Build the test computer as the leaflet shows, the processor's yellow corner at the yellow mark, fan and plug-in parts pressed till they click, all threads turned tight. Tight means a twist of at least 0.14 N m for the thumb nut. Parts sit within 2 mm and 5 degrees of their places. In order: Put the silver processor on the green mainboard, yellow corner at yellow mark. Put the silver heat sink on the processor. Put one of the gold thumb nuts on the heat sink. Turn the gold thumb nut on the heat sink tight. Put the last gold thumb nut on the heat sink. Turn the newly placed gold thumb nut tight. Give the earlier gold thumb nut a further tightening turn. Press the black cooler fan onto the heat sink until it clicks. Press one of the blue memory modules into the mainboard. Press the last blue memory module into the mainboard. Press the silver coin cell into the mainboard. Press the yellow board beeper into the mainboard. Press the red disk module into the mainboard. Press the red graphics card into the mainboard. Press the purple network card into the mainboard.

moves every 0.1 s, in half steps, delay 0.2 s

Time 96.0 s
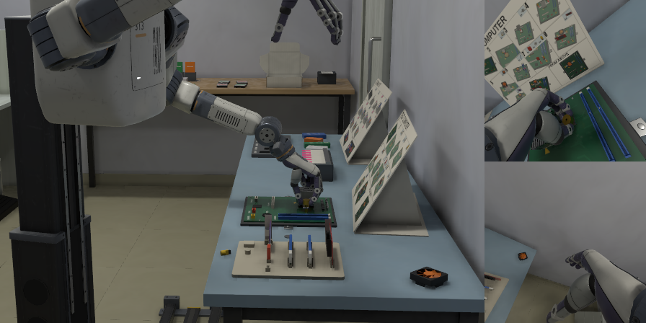C513 R531522614500600500596500472096t515488623i521606624m504606625r487607622l472604602e490488540 L544644758500600500400500500011t515466624i525440625m506441624r490460561l479461555e446561765

L502498500500548500500t502472487m501512494r500499498l500499498e507518493
L500498498500550498500e495546480
L500500498500560498500t499475490i497515495m500508496r500499498
L499500496500574500500t499473488i496517494m500510495l500499499
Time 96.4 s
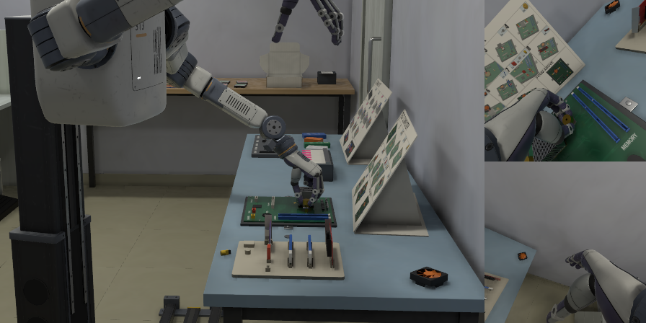C513 R532522614500600500596500472096t515488623i521606624m504606625r487607622l472604602e490488540 L544644758499600501405499532010t517466624i525440626m505442624r490459558l478460553e453552769

L499498496498566500500t499472487i496518493r499499499
L499498496498540500500m500511495r499498499
Lt498471487
hold
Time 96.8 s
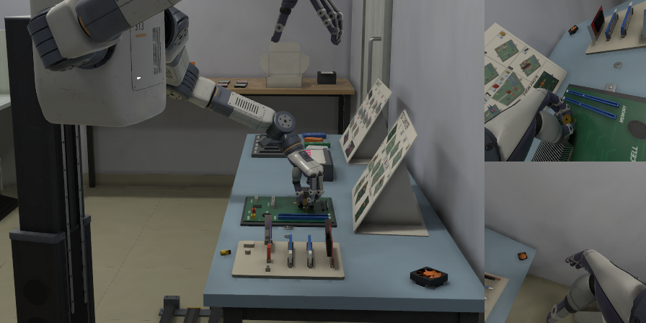C513 R531522614500600500596500472096t515488623i521606624m504606625r487607622l472604602e490488540 L544644758500600500427500568011t518466624i524439626m506442624r490458556l478458551e457561765

hold
L500498498
hold
hold
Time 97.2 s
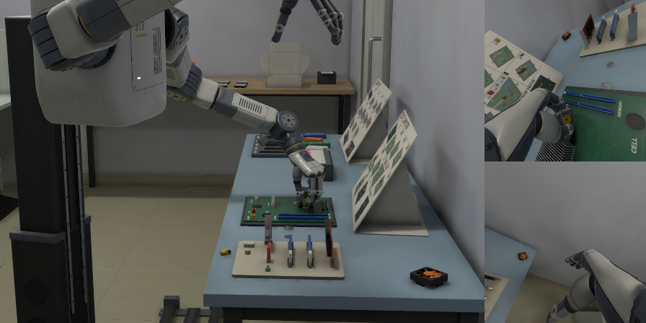C513 R532522614500600500596500472096t515488623i521606624m504606625r487607622l472604602e490488540 L544644758500600499431501572011t517466624i524440626m506442625r490457556l478458551e458562764

hold
Lt498477491i497514495m500509496
Lt499491497i499505498m500503498
L499498496t500501500i500499500m500499500
Lt500503500i500497500m500497500
Lt500504500i500495500m500495500
Lt499504500i500494500m500493500r500501502l500501501
Lt498504500i499496500m501493501r500502506l501502505
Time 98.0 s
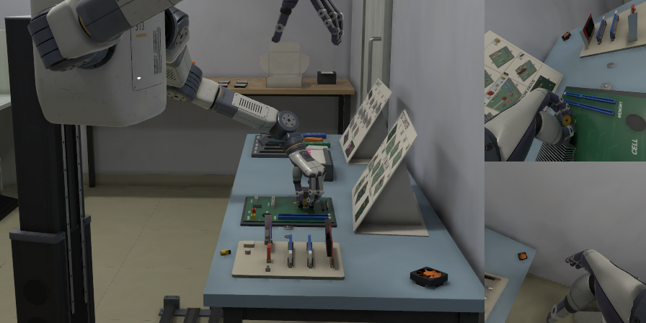C513 R532522614500600500596500472096t515488623i521606624m504606625r487607622l472604602e490488540 L544644758500600499431501572016t517470624i525438626m505440625r490457556l478458551e458562764

Lt498502500i499499500m501496501r500502505l500501504
Lt499500500m501499500r500501507l501502504
Lm500501500r500501505l501501504
Lr500501504l501501504
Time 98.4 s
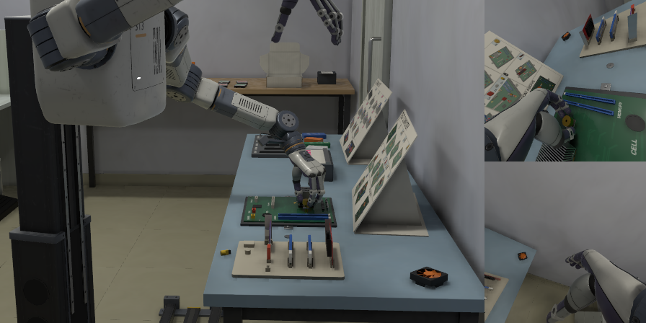C513 R531522614500600500596500472096t515488623i521606624m504606625r487607622l472604602e490488540 L544644758500600499431500572026t515474624i524433626m506433625r490459561l478460555e458561764

Lr500500502l500500502
Ll500500501
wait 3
L500500500500466500500
L498500500502434500500
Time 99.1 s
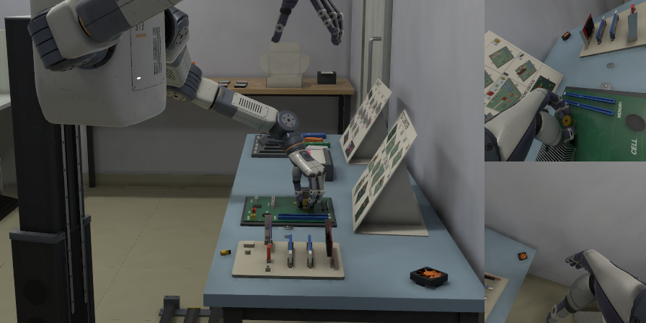C513 R531522614500600500596500472096t515488623i521606624m504606625r487607622l472604602e490488540 L544644758500600500431500572024t515473624i524433626m506434625r490460566l478461559e458561764

L496500501502422500500
L500498500500434500500
L502500498498440500500e485476510
L501500496498442500500e471514492
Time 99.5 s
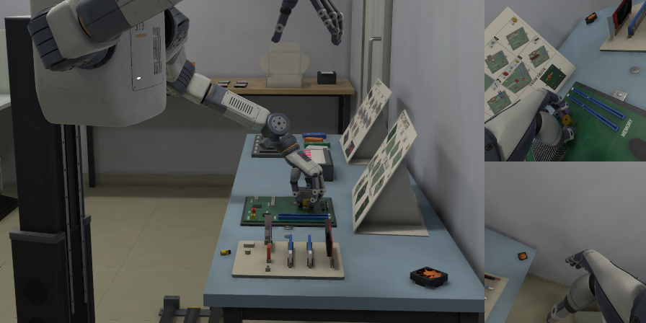C513 R531522614500600500596500472096t515488623i521606624m504606625r487607622l472604602e490488540 L544644758500600501409499541024t515473624i524433626m506434625r490460566l478461559e452557767

L499500496500440498500
L500500500502438498500
L500500502502428500500
L500500502500420500500
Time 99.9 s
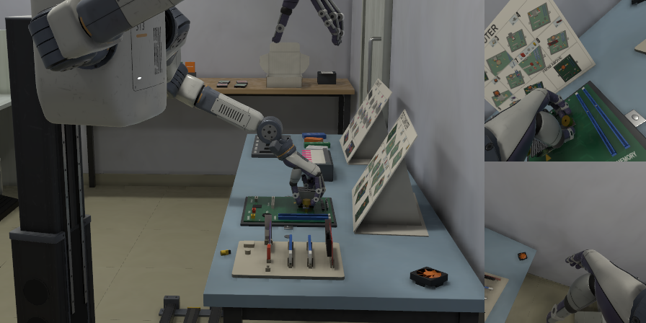C513 R532522614500600500596500472096t515488623i521606624m504606625r487607622l472604602e490488540 L544644758500600500400500504024t515473624i524433626m506434625r490460566l478461559e447558766

L500500502500436500500
hold
hold
Lt500497500i500505500m500504500
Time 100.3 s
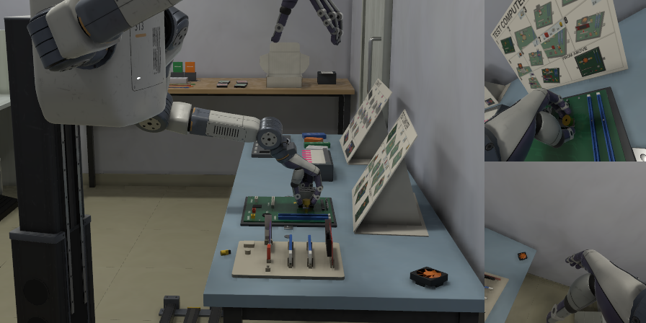C513 R531522614500600500596500472096t515488623i521606624m504606625r487607622l472604602e490488540 L544644758501600499408500461024t515473624i524433626m506434625r490460566l478461559e440579750

Lt500495500i500506500m500505500
L500500500i500506500m500505500
Lt500496500i500507500m500505500
Lt500501500i500501499m500505500
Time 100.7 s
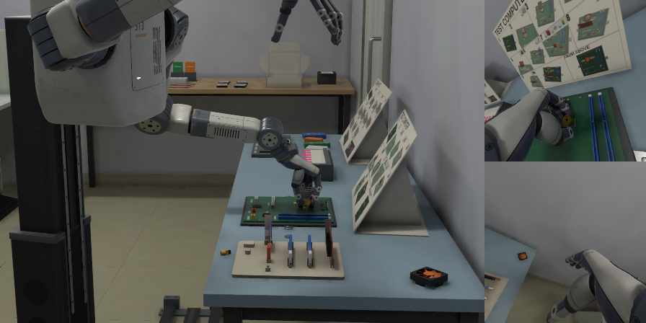C513 R531522614500600500596500472096t515488623i521606624m504606625r487607622l472604602e490488540 L544644758500600500408500460018t515470624i524437626m506438625r490460566l478461559e440580749

Lt501491498i499506498m500504498
Lt502479493i498511496m500508496r500500497l501499498
Lt503472489i497514495m499511494
L500500498500502500500t503478492i498512496m499509496r500500497l501499497
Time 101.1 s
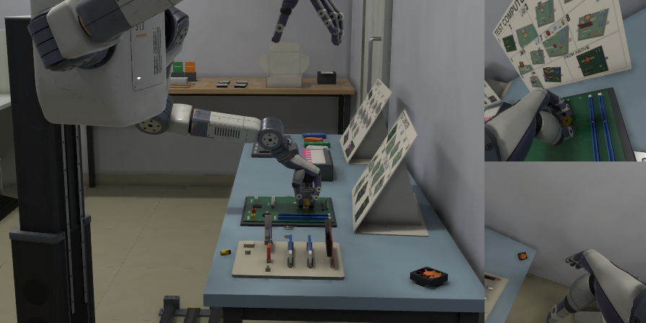C513 R532522614500600500596500472096t515488623i521606624m504606625r487607622l472604602e490488540 L544644758500600500408500460015t515470625i524439626m506440626r490460566l478461559e440580749

L500500498500526500500r500500497l501500498
L500500500500560500500l500500498
L500500500500574500500r500500497l500500498
L500498500500568500500t502480493m500509496l500500498
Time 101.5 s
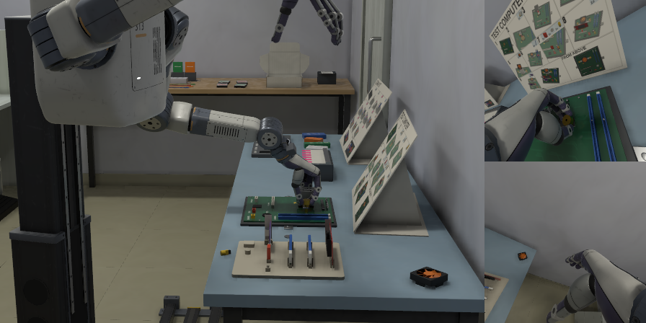C513 R531522614500600500596500472096t515488623i521606624m504606625r487607622l472604602e490488540 L544644758500600500405500469013t515467624i524439626m505440625r490460562l479460556e440579750

L502498498500560500500t500479492i497514495m500509496r500499497l500499498e559396565
L502500498500556500500l500499498e552430539
L500498498500554500500t498476490i497516494m501509495r500499497l500499498e532470516
L500498498498552500500t497473488i496517493m501509495r500499498l500499498
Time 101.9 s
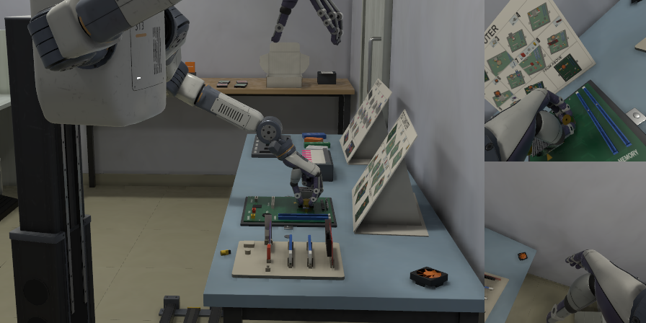C513 R531522614500600500596500472096t515488623i521606624m504606625r487607622l472604602e490488540 L544644758500600501401500514010t519466624i525440626m505443624r490459559l478460553e448558766

L500498498498556500500
L499498496498570500500t496473488r500499499
L499498496500576500500r500499499
L499498496500554500500
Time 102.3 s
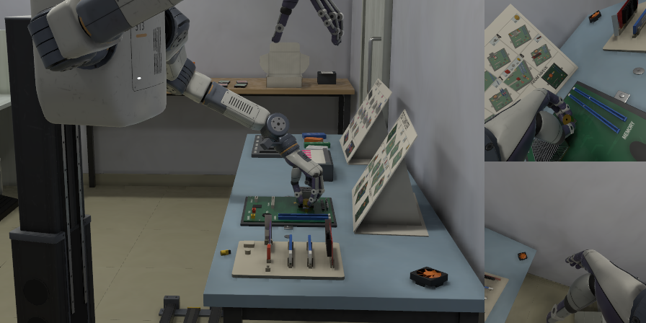C513 R532522614500600500596500472096t515488623i521606624m504606625r487607622l472604602e490488540 L544644758500600500412500548010t520466624i524439626m506443624r490458557l478458551e453556767

L499498496500526500500t494474488
L497498496500506500500
hold
L500498498
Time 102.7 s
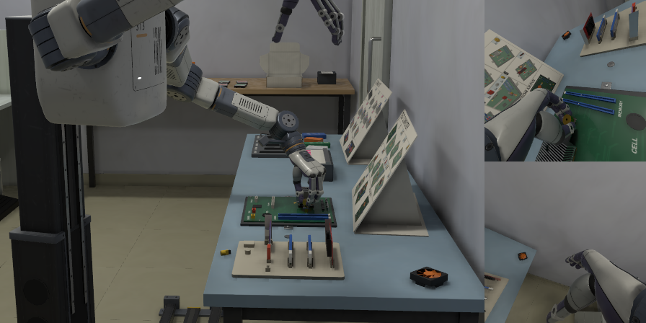C513 R532522614500600500596500472096t515488623i521606624m504606625r487607622l472604602e490488540 L545644758500600500431500572010t520466624i524439626m506443624r490457556l478458551e458561765

Lt493474488
L500498498
hold
Lt492473489
L500500500
Lt491473488
hold
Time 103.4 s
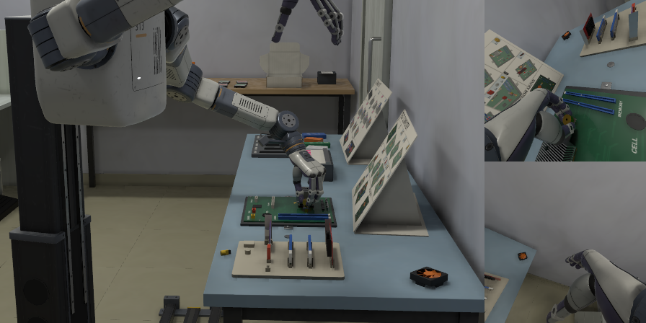C513 R532522614500600500596500472096t515488623i521606624m504606625r487607622l472604602e490488540 L545644758500600500431500572010t519466624i524439626m506443624r490457556l478458551e458561764

hold
L500498498t495482493i498512496m500506497
Lt499496499i500503499m500502499
L497498496t501501500i500498500m500499500
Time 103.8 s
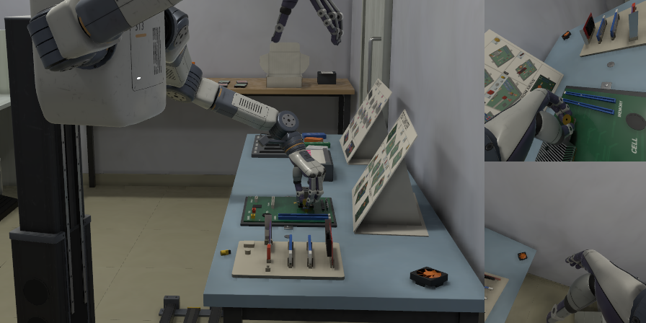C513 R531522614500600500596500472096t515488623i521606624m504606625r487607622l472604602e490488540 L544644758500600500430500572011t517466624i524439626m506442624r490457556l478458551e458561764

Lt501503500i499496500m500496500
L497498496t500505500i499494500m500494500r500500501l500500501
Lt498505500m501493501r500500503l500501504
Li500498500m501493501r500501504l500501503
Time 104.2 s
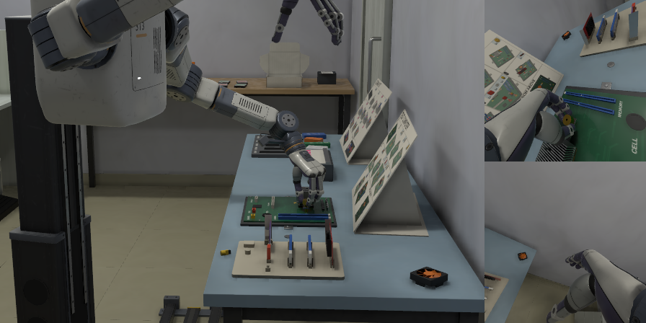C513 R532522614500600500596500472096t515488623i521606624m504606625r487607622l472604602e490488540 L544644758500600500431500572015t518469624i524437626m505441624r490457556l478458551e458561765

Lt498501500m501497500r500502507l501502505
Li500501499m500499500r500501504l500500503
Lt499499500m500501500r500499503l500500503
Lr500500502l500500502
